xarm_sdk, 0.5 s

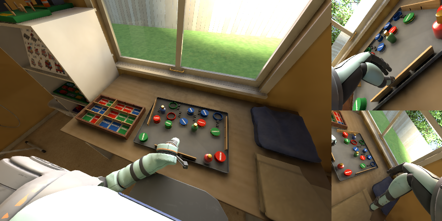R 298 -365 442, -1 0 -100, 92 39 -1, 81, tips 13 -10 103, 18 89 104, 3 90 105. L 325 63 70, 0 0 -100, -100 0 0, 14, tips 13 -26 104, 18 -53 105, 4 -52 105. Camera 101 24 665, 60 22 -77, 32 -95 -2
right.set_servo_cartesian([297.7, -364.7, 441.7, -179.6, -0.1, 112.6])
right.set_gripper_position(850)
right.move_thumb(12.6, -10.4, 103.3)
right.move_index(17.8, 89.0, 104.3)
right.move_middle(3.4, 89.6, 105.3)
left.set_servo_cartesian([325.2, 63.2, 70.2, 179.8, 0.0, -89.8])
left.set_gripper_position(144)
left.move_thumb(12.6, -26.3, 104.0)
left.move_index(18.0, -52.8, 105.1)
left.move_middle(3.7, -52.5, 105.0)

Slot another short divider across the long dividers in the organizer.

right.set_servo_cartesian([297.9, -364.9, 441.6, -179.6, -0.1, 112.7])
left.set_servo_cartesian([326.7, 63.9, 44.8, 179.8, 0.0, -89.8])
left.move_thumb(12.4, -26.5, 104.0)
left.move_middle(3.7, -52.5, 104.9)
